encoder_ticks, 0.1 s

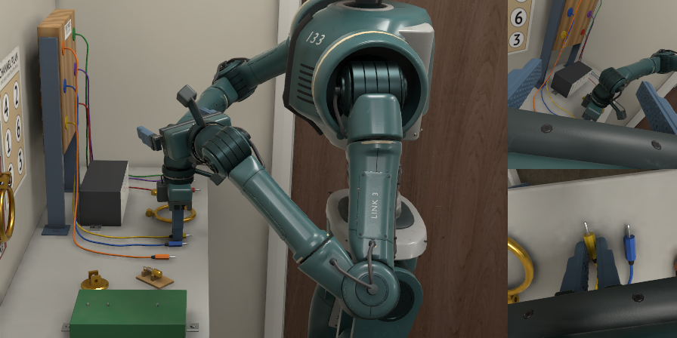R joints 51 42 -84 109 -125 79 62, 366 -151 13, 1 1 -100, -13 99 1, 11. L joints -2 30 -1 140 -96 54 -23, 364 84 329, 42 -90 -7, -89 -43 17, 110. Torso joints 508. Base. Camera 307 1507 763, -6 -94 -34, -100 5 4
2631,2525,1088,3292,631,2951,2748,11,2028,2390,2035,3640,961,2657,1791,110,508,0,0,2048

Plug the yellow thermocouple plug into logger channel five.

2645,2533,1088,3305,645,2959,2712,0,2028,2390,2035,3640,961,2657,1791,110,508,0,0,2048
